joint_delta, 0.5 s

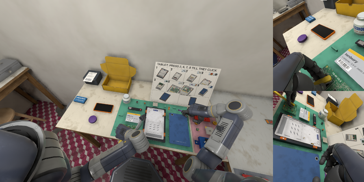R joints 15 19 13 97 36 -113 -78, 419 -248 110, 0 0 -100, 42 91 0, 17, tips 17 24 107, 17 69 108, 6 43 74, -10 40 66, -21 39 60. L joints -41 -8 -11 106 -41 -108 123, 313 116 30, 25 -6 -97, -25 -97 0, 8, tips 15 -34 124, 23 -56 126, 6 -57 125, -10 -43 56, -22 -42 51. Torso joints 644. Base. Camera 107 14 696, 62 11 -78, 18 -98 0

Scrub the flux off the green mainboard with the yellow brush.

R500500500499500501499501t500500500i500499500m500500500r500500500l500500500 L464491540504506506500492t503479493i498511496m499508496r500500500l501501501 B500500500
